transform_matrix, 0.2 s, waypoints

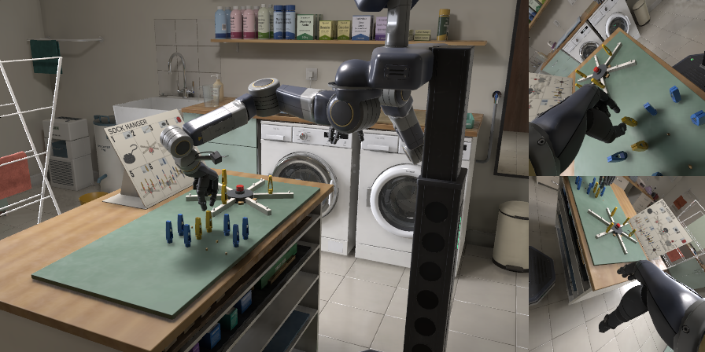R 270 -402 172, 0 0 -100, 71 71 0, 96, tips 15 -12 123, 21 106 124, 4 106 125, -13 107 122, -28 104 102. L 486 249 101, 0 0 -100, 0 100 0, 12, tips 15 -28 124, 15 -66 125, 6 -43 74, -10 -41 65, -22 -39 59. Base. Camera -249 1390 603, 42 -86 -30, -90 -43 -1
right matrix: -0.709 0.705 0.003 0.270 0.705 0.709 0.003 -0.402 0.000 0.005 -1.000 0.172; gripper: 0.096; thumb: 0.015 -0.012 0.123; index: 0.021 0.106 0.124; middle: 0.004 0.106 0.125; ring: -0.013 0.107 0.122; little: -0.028 0.104 0.102
left matrix: -1.000 0.001 0.002 0.486 0.001 1.000 0.005 0.249 -0.002 0.005 -1.000 0.101; gripper: 0.012; thumb: 0.015 -0.028 0.124; index: 0.015 -0.066 0.125; middle: 0.006 -0.043 0.074; ring: -0.010 -0.041 0.065; little: -0.022 -0.039 0.059
base: 0.000 0.000 0.000

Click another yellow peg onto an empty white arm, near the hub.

right matrix: -0.698 0.716 0.006 0.270 0.716 0.698 -0.002 -0.402 -0.006 0.003 -1.000 0.172
left matrix: -1.000 0.000 0.002 0.485 0.000 1.000 0.005 0.249 -0.002 0.005 -1.000 0.076; gripper: 0.009; thumb: 0.015 -0.031 0.124; index: 0.015 -0.062 0.125; little: -0.022 -0.040 0.060
base: 0.000 -0.001 0.000
